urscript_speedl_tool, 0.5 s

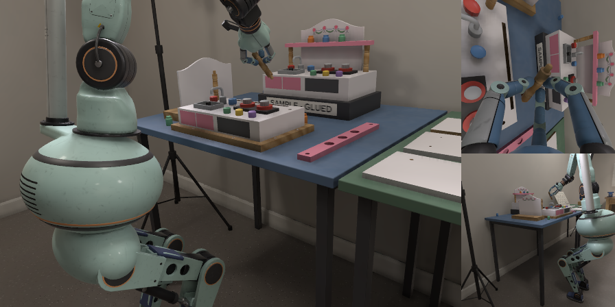R 85 85 1116, 21 64 74, 88 -45 14, 15, tips 0 -16 146, 12 11 147, -10 10 147. Base. Camera 1060, -2 32 95, 100 7 0

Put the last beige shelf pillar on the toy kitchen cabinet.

speedl(in_tool([-0.177, 0.047, -0.061, -0.09, 0.68, 0.85]), a=5)
rq_move(255)
set_thumb([0.000, 0.000, 0.000])
set_index([0.000, 0.000, 0.000])
set_middle([0.000, 0.000, 0.000])
set_base([0.000, 0.000, 0.000])
